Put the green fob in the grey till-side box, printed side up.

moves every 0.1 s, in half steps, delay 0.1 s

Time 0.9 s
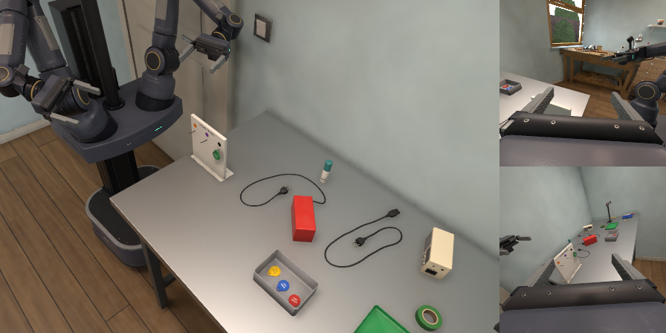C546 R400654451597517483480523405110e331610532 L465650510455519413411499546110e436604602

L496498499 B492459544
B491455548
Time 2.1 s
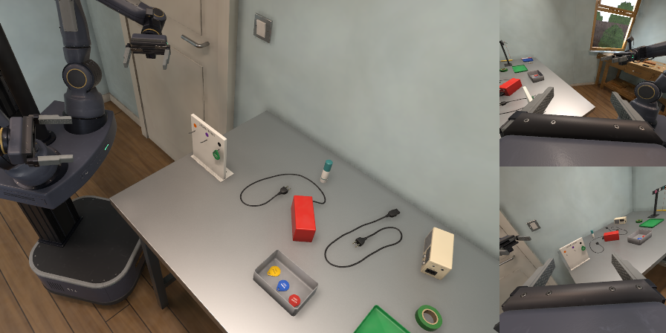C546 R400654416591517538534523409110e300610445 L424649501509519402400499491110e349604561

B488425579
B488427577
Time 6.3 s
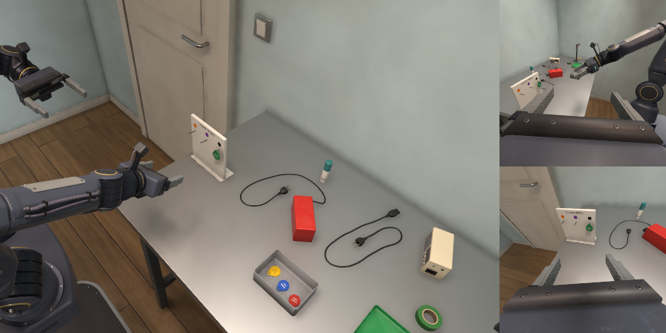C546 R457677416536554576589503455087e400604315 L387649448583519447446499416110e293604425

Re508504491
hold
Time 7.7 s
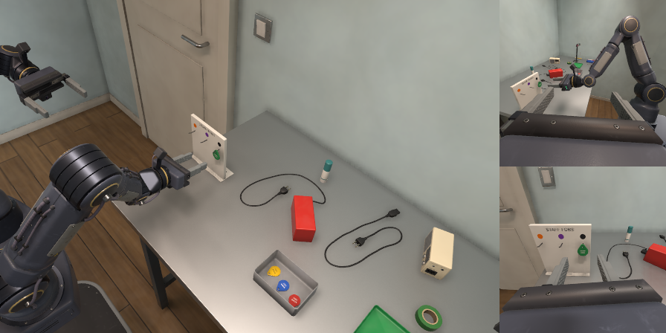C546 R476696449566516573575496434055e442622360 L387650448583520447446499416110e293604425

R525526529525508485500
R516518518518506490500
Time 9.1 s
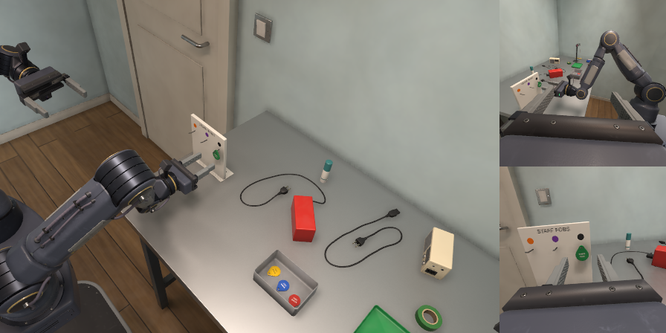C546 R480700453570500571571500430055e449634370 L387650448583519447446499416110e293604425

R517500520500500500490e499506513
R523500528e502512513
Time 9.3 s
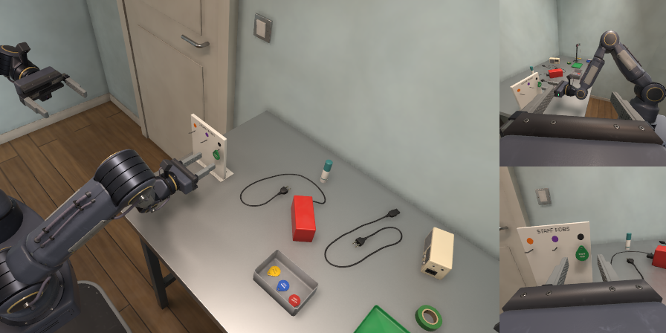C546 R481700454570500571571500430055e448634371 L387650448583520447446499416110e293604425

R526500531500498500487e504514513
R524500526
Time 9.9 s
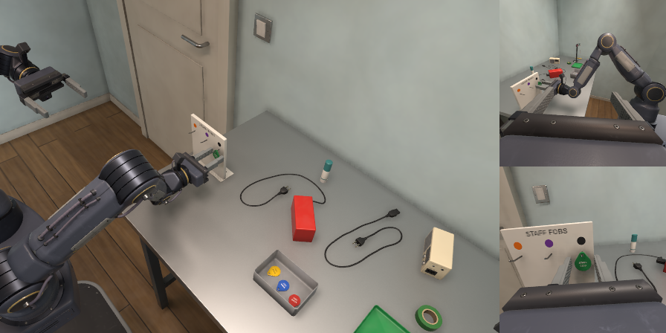C546 R488701462569500572572500431042e449637374 L387650448583520447446499416110e293604425

R499496499501500499460
R499496499501500499460
R499498499500500500460
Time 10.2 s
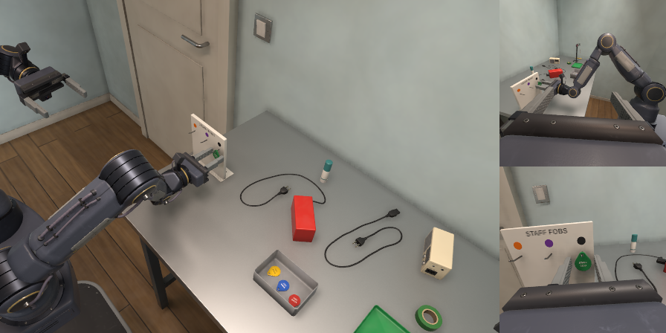C546 R488701462569500572572500431042e449637374 L387650448583519447446499416110e293604425

hold
hold
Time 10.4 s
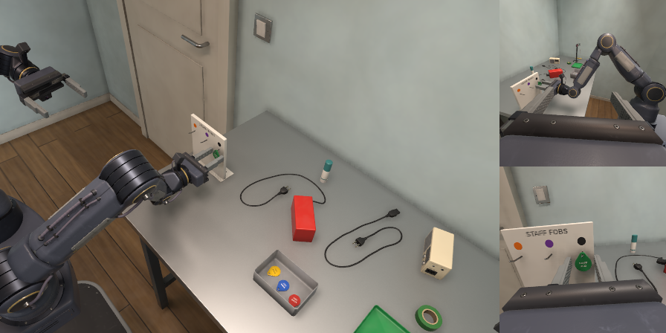C546 R488701462569500572572500431038e449637374 L387650448583519447446499416110e293604425

R500498497500500500468
hold
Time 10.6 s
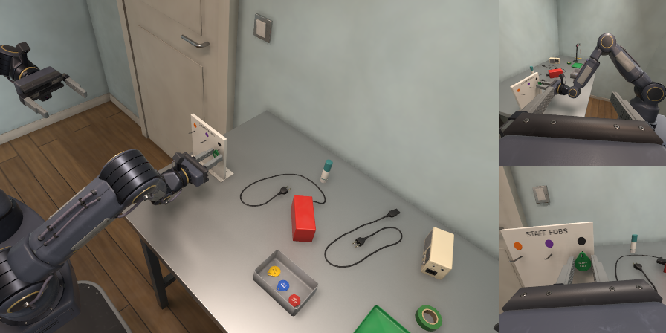C546 R488701462569500572572500431030e449637374 L387650448583519447446499416110e293604425

hold
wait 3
R494498494497500503500
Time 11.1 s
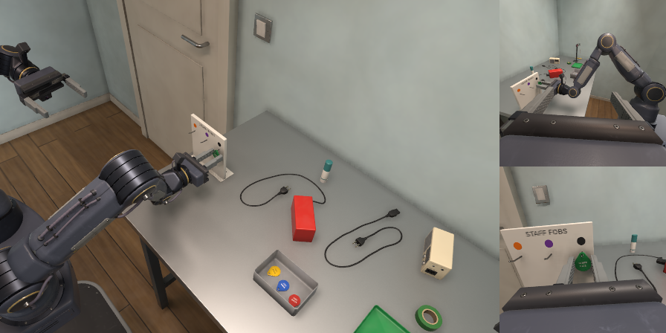C546 R488701462569500572572500431030e449637374 L387650448583519447446499416110e293604425

R490498490494500506500
R488496489492500509500
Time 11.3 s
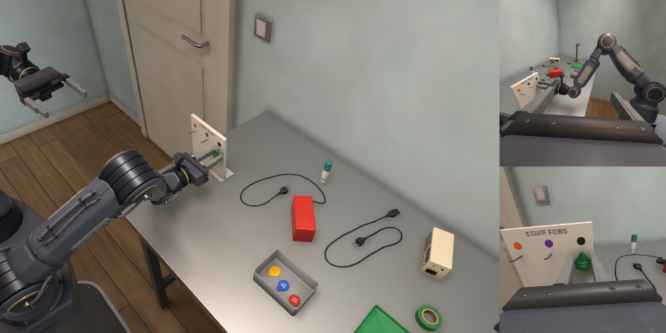C546 R488701461569501572572500431030e449636373 L387650448583520447446499416110e293604425

R488496489492500509500
R490494487492500509500
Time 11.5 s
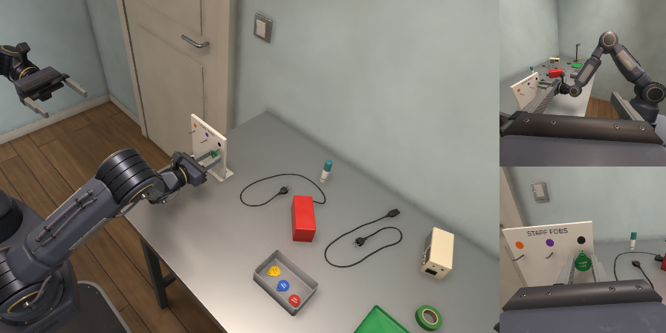C546 R486700460569507572572500431030e448633371 L387650448583519447446499416110e293604425

R490494487492500509500
R487492485492502509500
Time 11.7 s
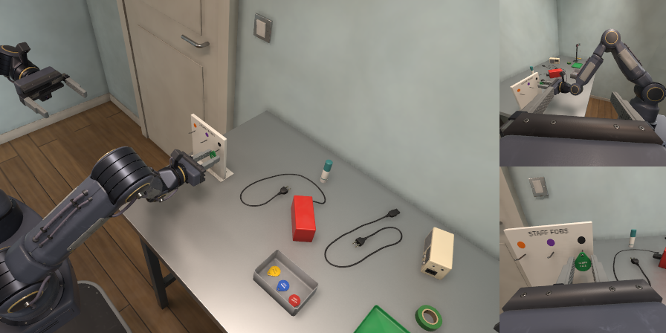C546 R485700459569511572572500431030e446631369 L387650448583519447446499416110e293604425

R485488478492502509500
R487486456490502513500
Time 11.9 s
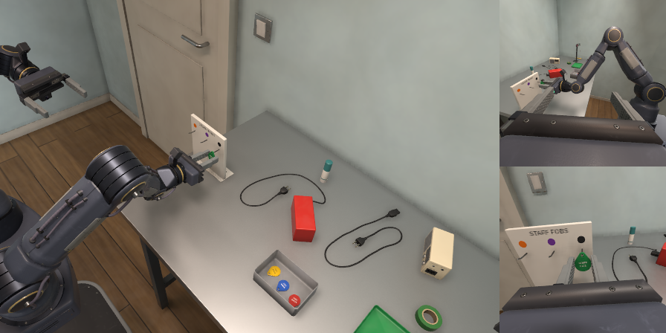C546 R484699458569514571572500430030e446629368 L387650448583519447446499416110e293604425

R496482432488504516500
R517484411485506519500
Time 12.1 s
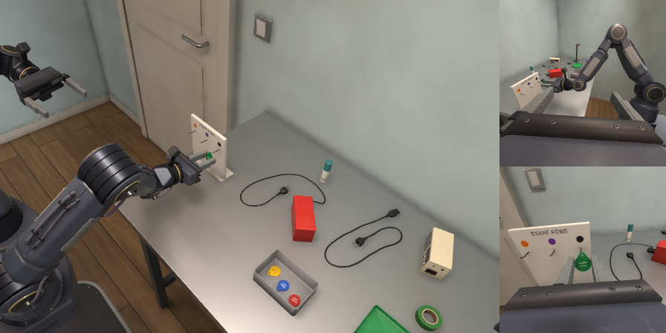C546 R483698452569522569571501429030e442622360 L387650448582519447446499416110e293604425

R538488400483508523500
R552494400482508524500
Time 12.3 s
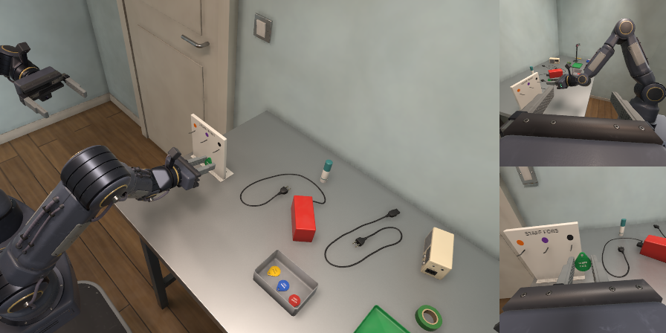C546 R485696442568531566569502428030e439617350 L387650448582519447446499416110e293604425

R558498406481508523500
R565500407481508523500
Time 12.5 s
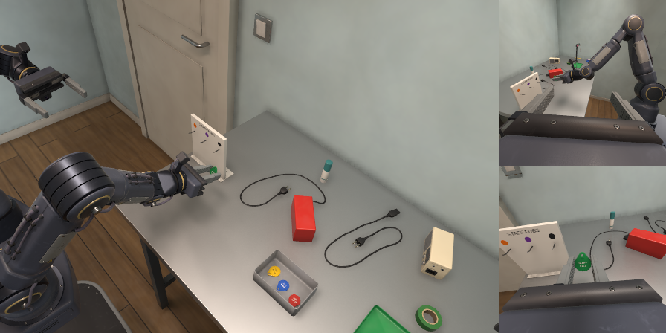C546 R491696431567541562567503425030e435614343 L387650448582519447446499416110e293604425

R569502408482508524500e466480472
R568506415483508523500
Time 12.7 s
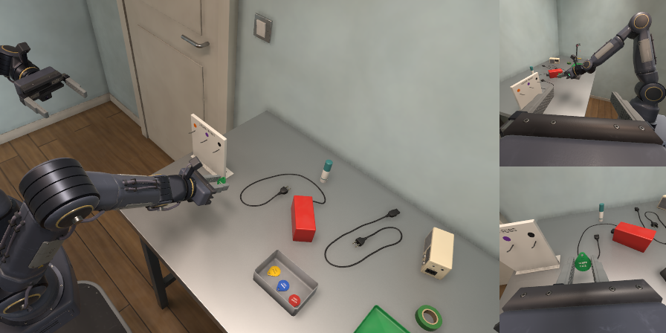C546 R499696421565551556564504423030e431611339 L387650448583519447446499416110e293604425

R567506420482508522500
R569506420482506522500
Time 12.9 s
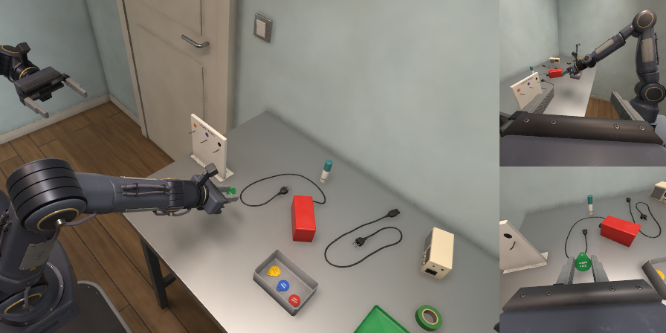C546 R506697413562560551561504421030e429610341 L387650448583520447446499416110e293604425

R571506418483506523500
R573510412481508523500
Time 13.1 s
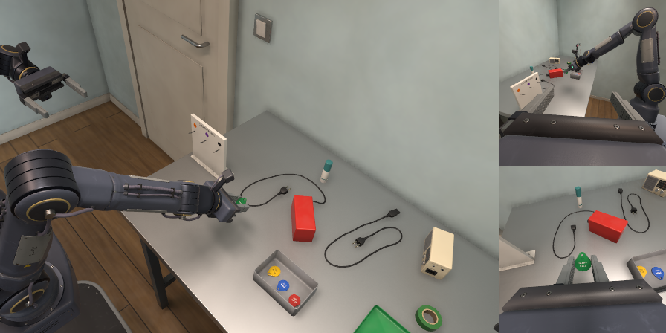C546 R512697407558566547560504420030e428609344 L387650448583520447446499416110e293604425

R575514411481510523500e530524546
R575516414481510523500
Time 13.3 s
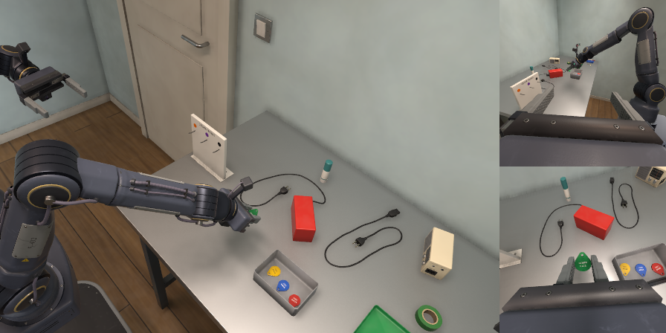C546 R520698397553574541558504418030e428610350 L387650448583520447446499416110e293604425

R576520412481508523500
R574522418481506523500
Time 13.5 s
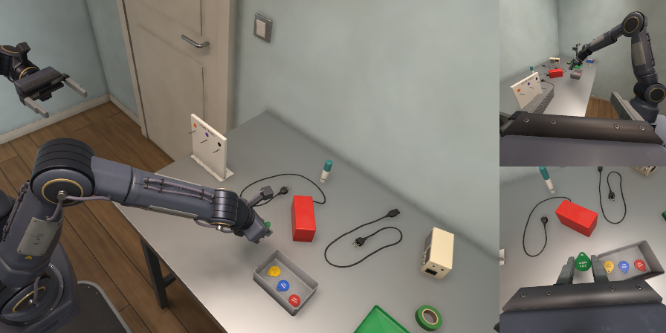C546 R530701386546583532554503416030e437617356 L387650448583520447446499416110e293604425

R572524420483508523500
R567528425486508517500
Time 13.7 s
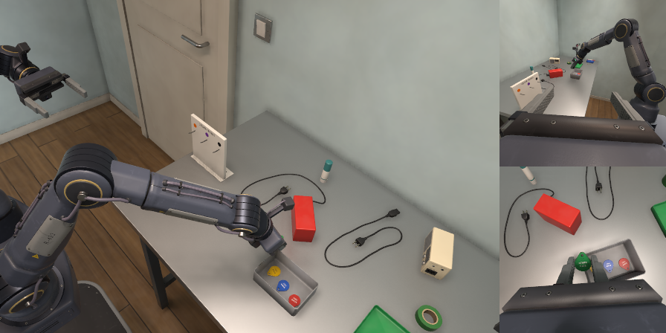C546 R538703377539589525552501414030e445624358 L387650448583520447446499416110e293604425

R561532434489504512500
R546530453494502506500
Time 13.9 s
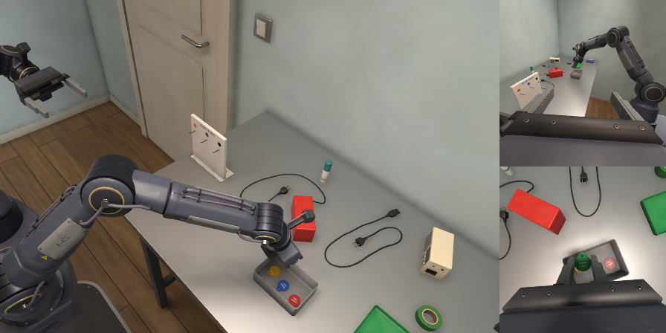C546 R545707369534592520549500413030e452632358 L388650448583520447446499416110e293604425

R529526470
R514514486
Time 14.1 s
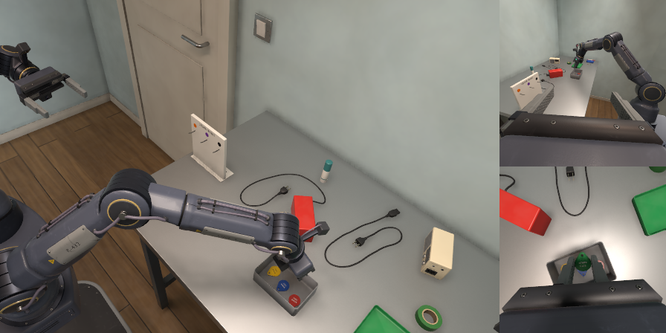C546 R549710365532593518549500413030e455635357 L388650448583520447446499416110e293604425

hold
hold
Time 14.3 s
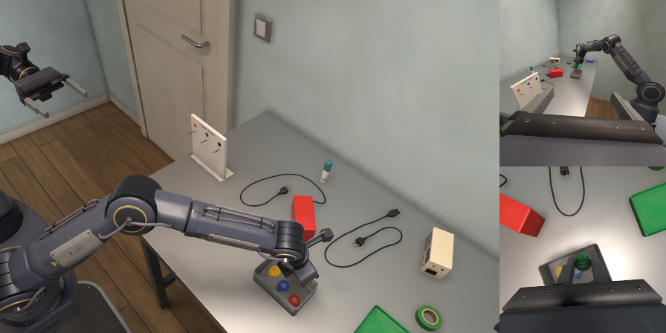C546 R551712364532593518549500413030e456637356 L388650448583520447446499416110e293604425

hold
hold
hold
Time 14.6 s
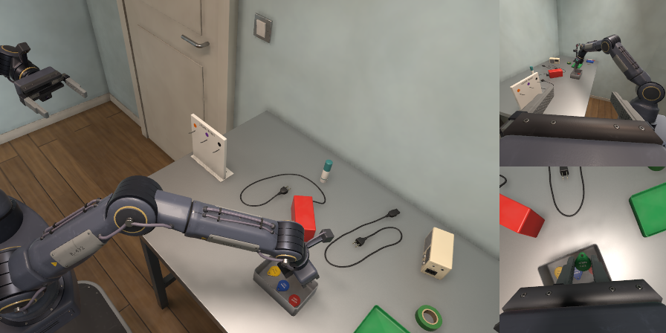C546 R551712364533593518549500413030e456637356 L388650448583520447446499416110e293604425

hold
R497496500
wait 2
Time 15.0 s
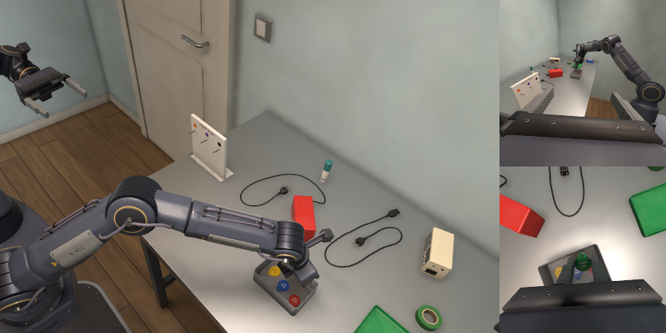C546 R551711364533593518549500413030e456637356 L388650448583520447446499416110e293604425

hold
R497512497500494500500
R496528496500488500500
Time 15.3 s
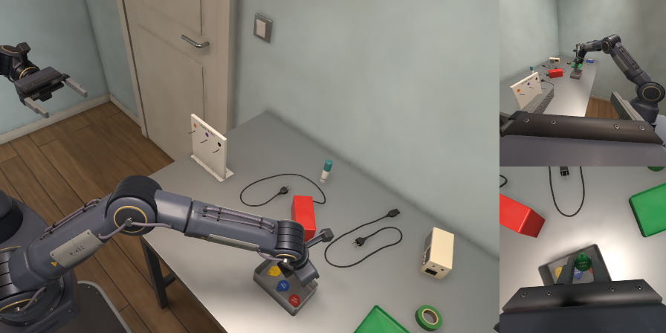C546 R551712364533593518549500413030e457637356 L388650448583520447446499416110e293604425

R497544494
R499550499
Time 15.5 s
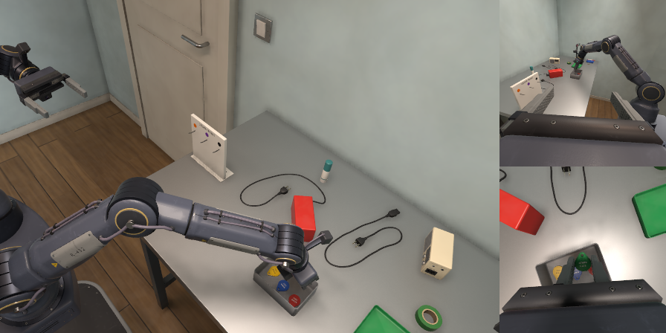C546 R551715363532593519553500415030e457638355 L387650448583520447446499416110e293604425

R497546500
R497536500
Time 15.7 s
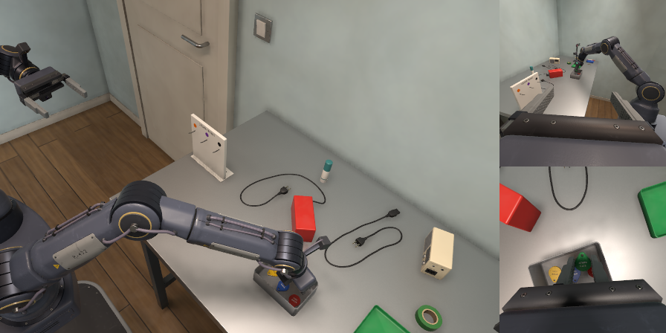C546 R551720363532593520553500415030e458640355 L388650448583520447446499416110e293604425

R497524500
R497520500
